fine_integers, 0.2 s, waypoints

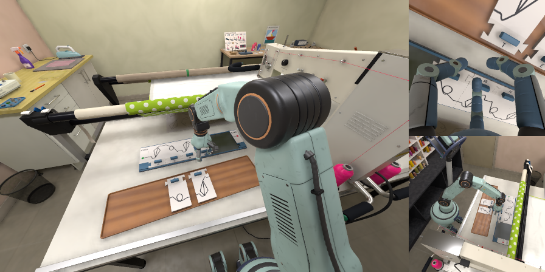R 475 99 76, -7 0 -100, 0 100 0, 35, tips 0 -25 146, 22 13 146, -22 13 147. Base. Head -14 44. Camera 54 190 630, 70 -17 -70, -24 -97 0
47458,9853,7581,60,-30733,74,3480,0,-2511,14634,2199,1305,14644,-2203,1287,14661,0,0,0,-2440,7694

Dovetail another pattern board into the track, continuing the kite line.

45696,10483,7587,6373,-29553,-319,3488,0,-2472,14576,2212,1305,14639,-2169,1320,14600,-1,4,0,-2443,7693
